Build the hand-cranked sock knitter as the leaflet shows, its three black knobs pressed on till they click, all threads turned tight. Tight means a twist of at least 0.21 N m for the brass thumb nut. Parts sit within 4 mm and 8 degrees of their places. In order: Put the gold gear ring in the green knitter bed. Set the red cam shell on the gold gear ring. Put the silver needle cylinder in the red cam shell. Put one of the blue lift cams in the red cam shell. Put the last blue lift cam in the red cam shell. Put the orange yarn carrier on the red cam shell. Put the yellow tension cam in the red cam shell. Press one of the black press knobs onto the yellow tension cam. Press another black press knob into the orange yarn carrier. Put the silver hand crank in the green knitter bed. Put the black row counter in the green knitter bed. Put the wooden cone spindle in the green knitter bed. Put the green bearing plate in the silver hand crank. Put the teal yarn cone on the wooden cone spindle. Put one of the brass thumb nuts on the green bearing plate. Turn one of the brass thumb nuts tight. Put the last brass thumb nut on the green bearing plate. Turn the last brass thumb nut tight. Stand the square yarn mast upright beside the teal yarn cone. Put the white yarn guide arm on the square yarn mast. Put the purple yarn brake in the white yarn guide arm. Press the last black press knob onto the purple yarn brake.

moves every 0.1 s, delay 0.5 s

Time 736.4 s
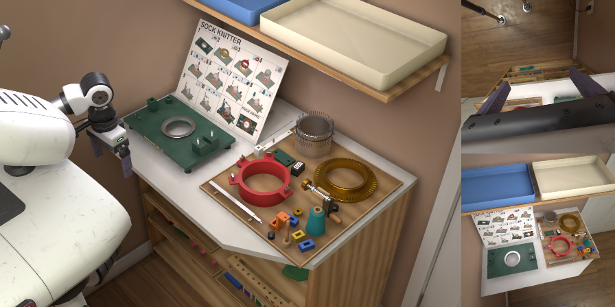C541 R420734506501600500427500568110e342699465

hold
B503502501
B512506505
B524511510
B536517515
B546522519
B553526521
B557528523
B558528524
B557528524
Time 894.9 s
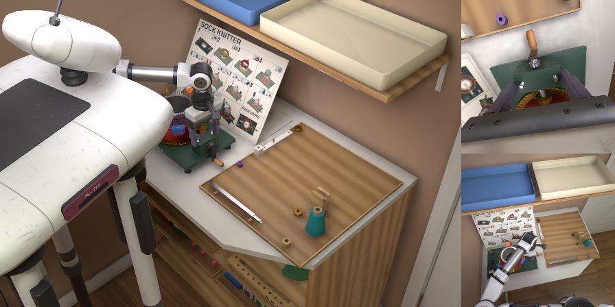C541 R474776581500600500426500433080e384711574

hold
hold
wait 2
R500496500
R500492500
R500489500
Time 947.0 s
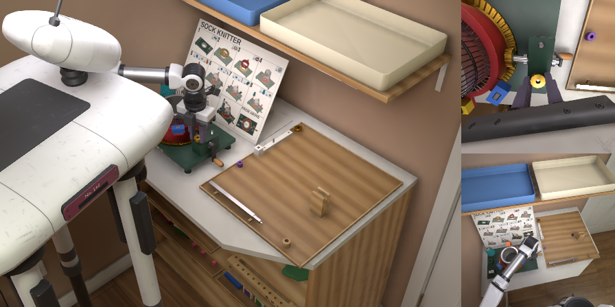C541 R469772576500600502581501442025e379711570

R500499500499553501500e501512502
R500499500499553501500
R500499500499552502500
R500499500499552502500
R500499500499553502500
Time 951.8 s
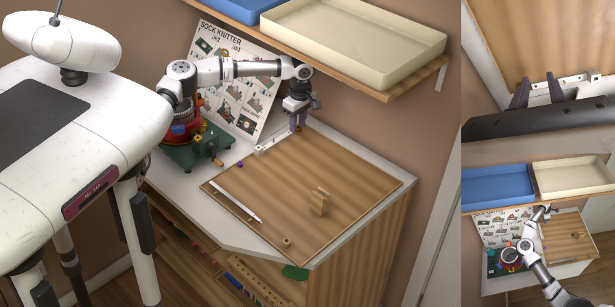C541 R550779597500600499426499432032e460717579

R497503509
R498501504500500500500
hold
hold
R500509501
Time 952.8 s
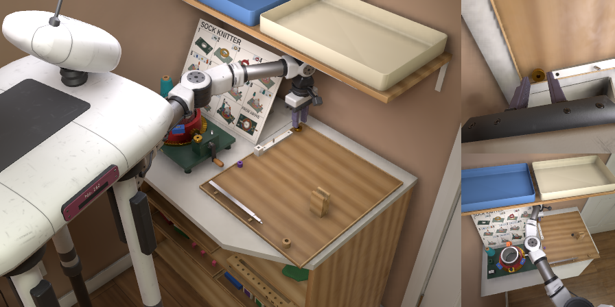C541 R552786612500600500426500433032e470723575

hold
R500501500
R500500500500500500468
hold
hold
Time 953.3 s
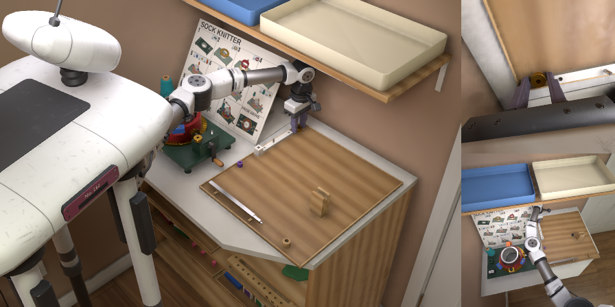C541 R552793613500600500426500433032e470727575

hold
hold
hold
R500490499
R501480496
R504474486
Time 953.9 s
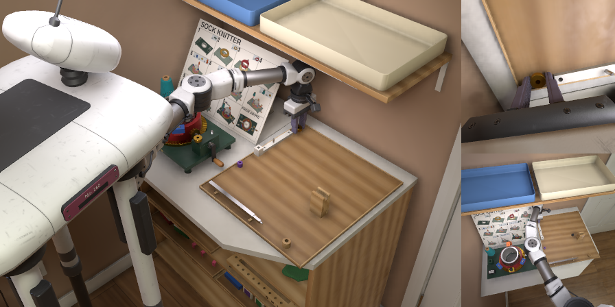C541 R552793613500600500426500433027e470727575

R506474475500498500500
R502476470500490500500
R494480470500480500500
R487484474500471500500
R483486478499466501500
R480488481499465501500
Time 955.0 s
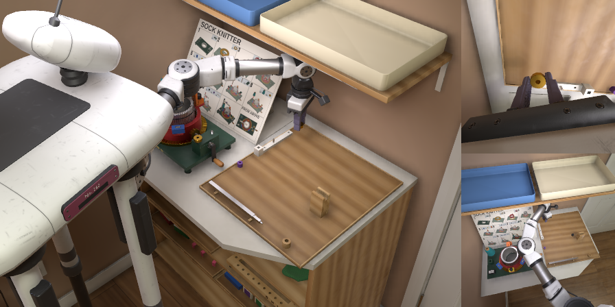C541 R549776596500600500457500410027e460716579

R473492492500464501500
R472492493500464500500e472491503
R472493495500464500500e472491502
R471493496500464500500e472488500
R471493497499464501500e473485498
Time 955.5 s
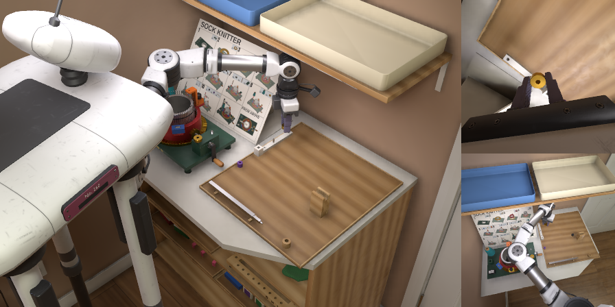C541 R537771588500600500520500402027e447709582

R471494498499464501500
R471495499500464501500e472494498
R471495499500464500500e470503500
R471495500500464500500
R471495501500465501500e471499497
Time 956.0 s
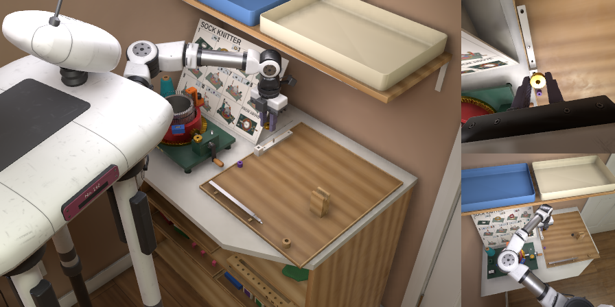C541 R522767584500600500576500435027e432702582

R471495501500465501500e471503497
R471496502500464500500e471500495
R471496503500464500500e471493492
R471497504500464501500e472499493
R471498505500464501500e472506494
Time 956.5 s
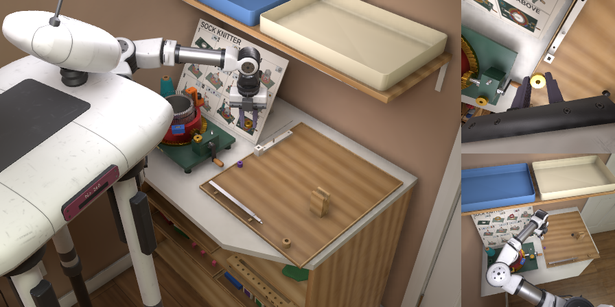C541 R507764583501600500600499495027e417699581

R471500506500466500500e472504492
R474503506500475500500
R478507505500485501500
R488511503500493501500
R496512501
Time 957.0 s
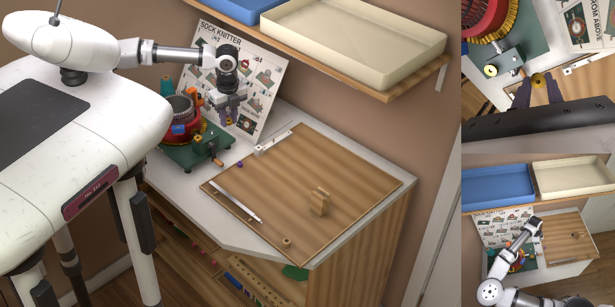C541 R492762584500600500582500557027e401698578

R500508500
hold
R500500500
hold
R500501500
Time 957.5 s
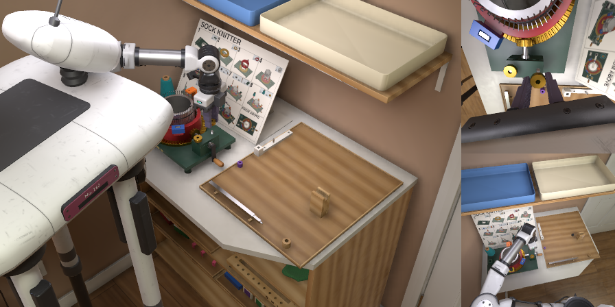C541 R480764586500600500554500584027e390699574

R500505500
R501509500501500499500
R501510500
R500508500
R500507500
R500506500
R500504500
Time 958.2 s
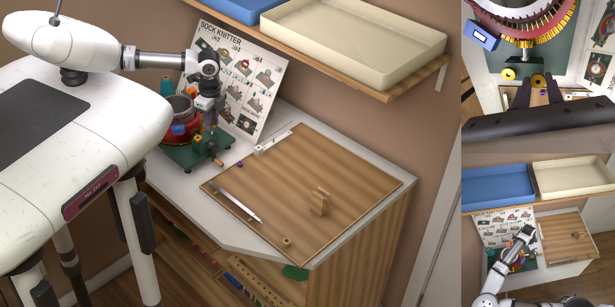C541 R479767586500600500554500584027e390701574

hold
hold
R500503500500523500500
R500503500500547500500
R500503500500557500500
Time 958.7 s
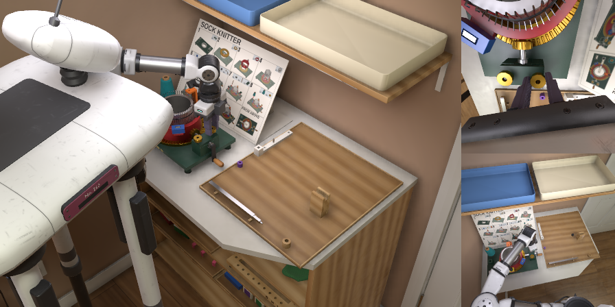C541 R480771586500600501554499584027e390702575

R500503500500558500500e500518504
R500503500500559500500
R500503500500559500500
R501503500500558501500
R501503500500558501500
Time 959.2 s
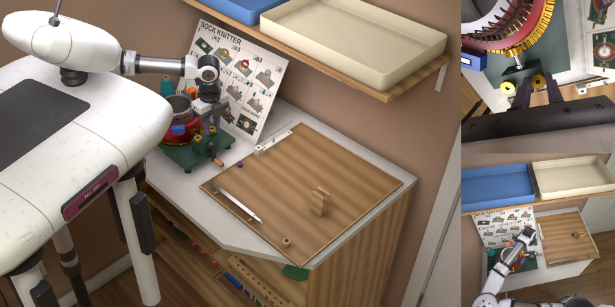C541 R480771586501600501584499554027e390704575

R501502500500559500500
R501502500500559500500
R501502500500558500500
R501502500500558500500
R501502500500559500500
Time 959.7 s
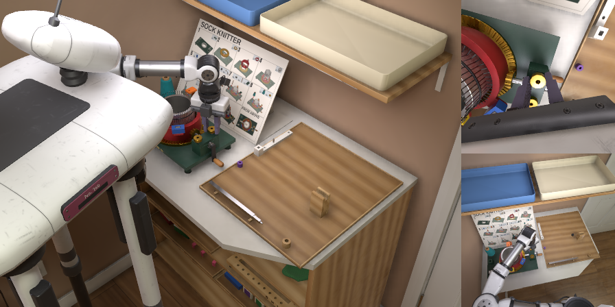C541 R479772586500600501589500455027e389711576

R501502500500559500500
R501502500500558500500
R501502499501558500500
R501502499501559500500e503512502
R501502499500559500500
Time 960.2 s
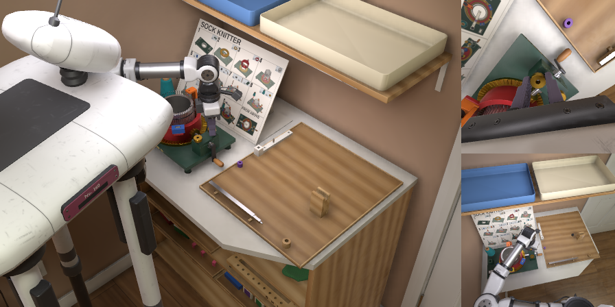C541 R479772586501600500506500400027e389716577

R501502499500559500500
R501502499500558500500
R501502499500558501500
R501502499500559501500
R501502499500559501500
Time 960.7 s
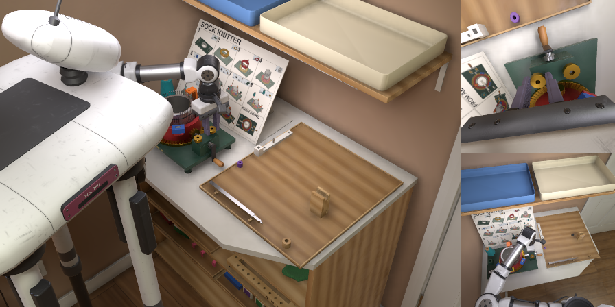C541 R479772586500600501416501445027e389720578

R500501499500559501500
R500501499500558501500e502509501
R500501499500555501510
R500501499500535500506
R500501499500514500500
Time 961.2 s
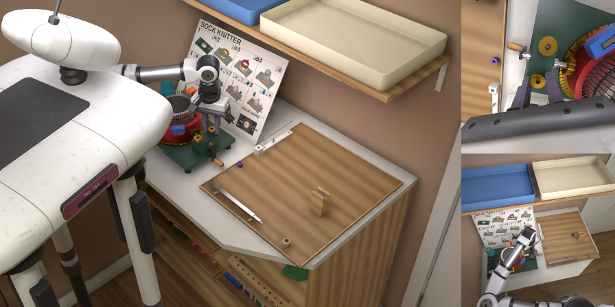C541 R480772586501600501411500545027e390723578

hold
R500501500
hold
hold
hold
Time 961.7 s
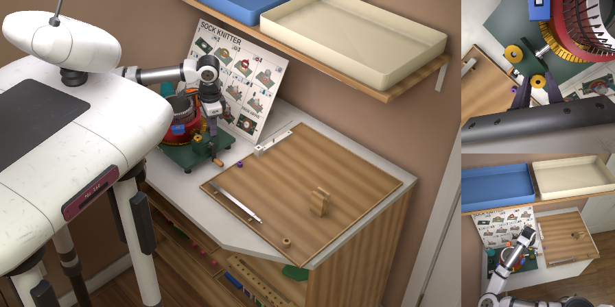C541 R480772586501600501473500596027e390726578

R500500500500477500500
R500500500500453500500
R500500500500443500500
R500500500500443500500
R500500500500442500500
R500500500500442499500
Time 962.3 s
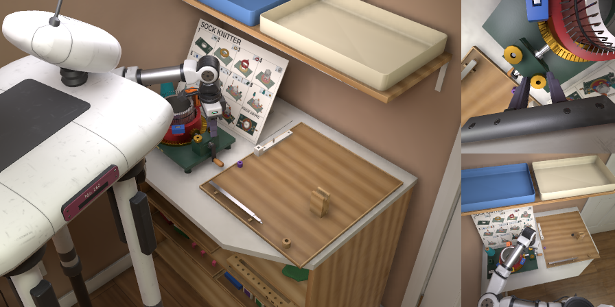C541 R480772586501600501474500597033e390726578

R500500500500442499500e498497499
R500500500500443500500
R500500500500443500500
R500500500500442499500
R500500500500442499500e498495499
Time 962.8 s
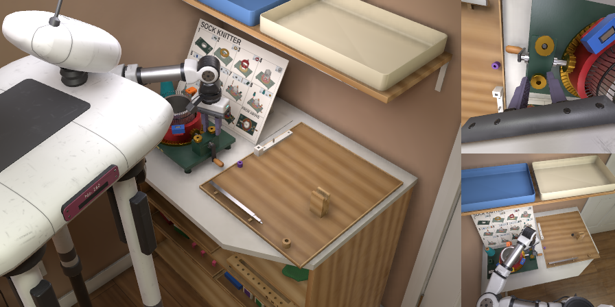C541 R480772586500600501406500535033e390723578

R500500500499443500500
R500500500499443500500
R500500500500442500500
R500500500500442499500e500495499
R500500500500442499500
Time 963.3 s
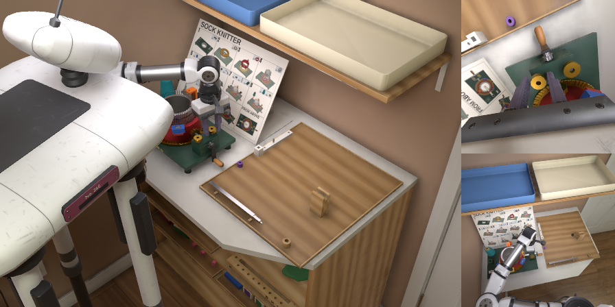C541 R480772586501600501423501436033e389720578

R500500500500442500500
R500500500500443500500
R500500500500443500500
R500500500500442500500
R500500500500442500500e499491498
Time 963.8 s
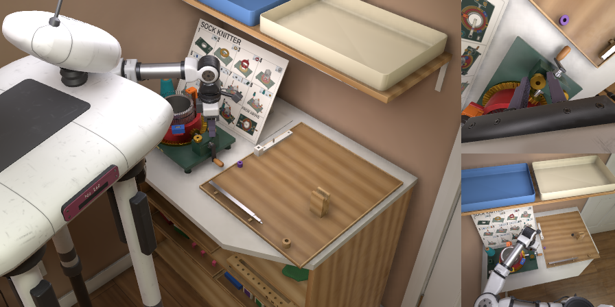C541 R480772586500600501517500401033e389716577

R500500500500443500500
R500500500500443500500
R500500500500442500500
R500500499500442499500e500489497
R500500500500446500500
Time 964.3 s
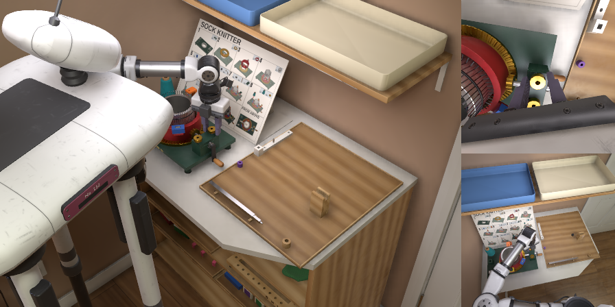C541 R480772586500600501594500465033e389711577

R500500500500466500500
R500500500500487500500
hold
R500500500500500500467
hold
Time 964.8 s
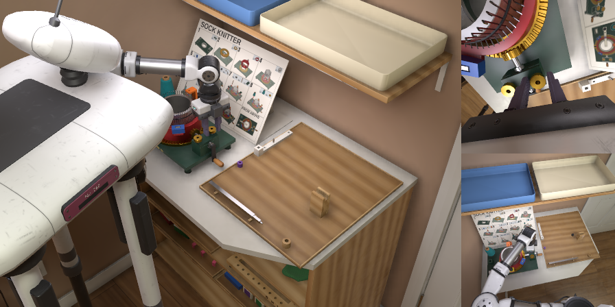C541 R480772586501600501577499564033e390705575

hold
hold
hold
hold
R500500500500523500500
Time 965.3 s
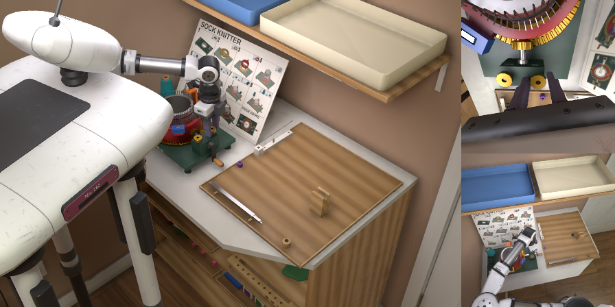C541 R480772586500600501554499584033e390703575

R500500500500547500500
R500500500500557500500e499517504
R500500500500557500500
R500500500500557500500
R500500500500558500500
R501500500500558500500
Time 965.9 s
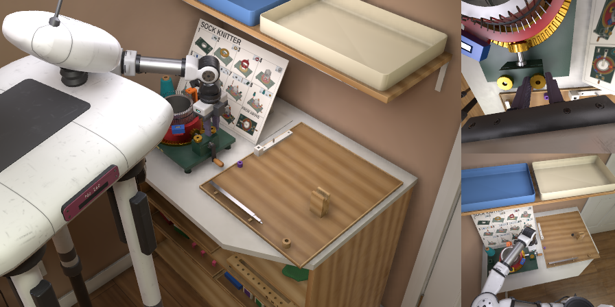C541 R480772586500600501571499570027e390704575

R501500500500558500500
R501499500501558500500
R501499500501558500500
R501499500500558500500
R501499500500558500500
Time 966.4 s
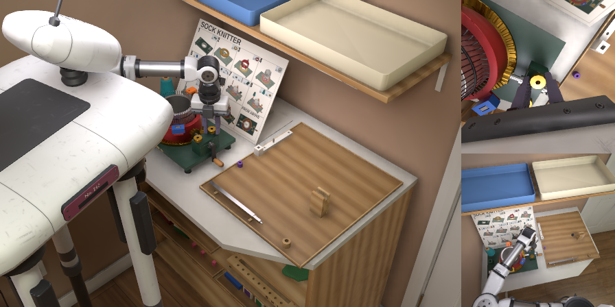C541 R479772586501600500596499474027e389711576

R501499500501557500500
R501499500501557500500e503511502
R501499500501558500500
R501499499500558500500
R501499499500558500500
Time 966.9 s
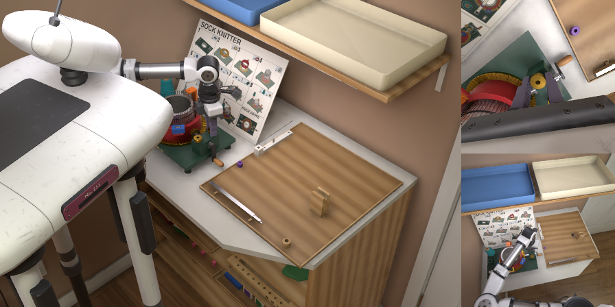C541 R479772586501600500525500403027e389715577

R501499499500558500500
R501499499500558500500
R501499499500558500500
R501499499501558500500
R501499499501558500500
